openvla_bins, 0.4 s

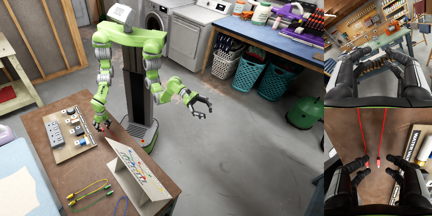R -421 134 1256, -13 68 72, -78 38 -50, 38, tips 18 -27 146, 18 27 147, -18 27 147, -18 -27 147. L 231 23 912, 63 64 -44, -73 68 -6, 29, tips 18 23 147, 18 -23 146, -18 -23 146, -18 23 146. Base. Camera 1078, 6 -70 -71

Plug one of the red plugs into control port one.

127 132 132 128 129 127 66 128 131 128 128 125 128 128 125 128 128 131 128 128 128 128 128 128 128 60 128 128 128 128 128 128 128 128 128 128 128 128 128 128 128
